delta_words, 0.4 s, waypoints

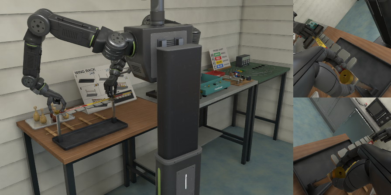R -205 496 1526, 0 100 0, -44 0 -90, 20, tips 13 23 104, 20 55 105, 5 56 105, -8 34 54, -18 33 49. L -456 494 1294, 0 100 -1, -88 0 -48, 36, tips 13 -15 105, 20 -63 105, 5 -64 105, -9 -35 51, -18 -33 46. Base. Camera 1534, -1 32 95, 100 2 0

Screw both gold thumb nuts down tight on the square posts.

R left 1 up 1 near 1 cw 33 close 16t503524491i498488496m499487494r500500497l500500497 L left 1 ccw 50 open 1t500500500i500500500m500500500r501501504l500500501 B500500500
